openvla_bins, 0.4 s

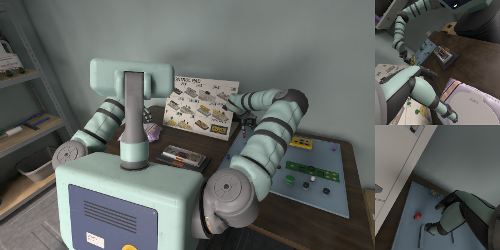R 302 22 934, 9 86 50, 88 -31 37, 25, tips 13 13 104, 13 66 106, 5 36 62. L -241 -33 991, 10 85 51, -88 -17 45, 81, tips 13 10 103, 18 -89 104, 3 -90 105. Base. Camera 1342, -9 -85 -52

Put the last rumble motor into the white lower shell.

180 108 171 119 48 80 81 128 128 128 128 128 128 128 128 128 128 128 128 128 128 128 255 128 128 128 128 128 128 128 128 128 128 128 128
